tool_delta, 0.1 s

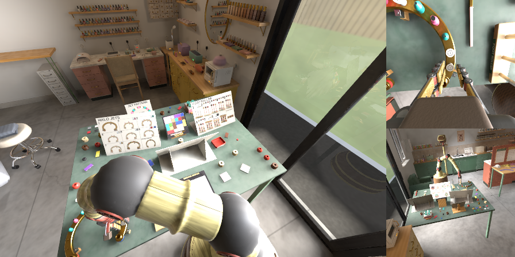R -367 879 164, 0 100 0, 94 0 35, 32. Base. Camera 950, 0 71 70, 100 0 0

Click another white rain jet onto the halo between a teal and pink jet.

R501499498500500500500 B500500500
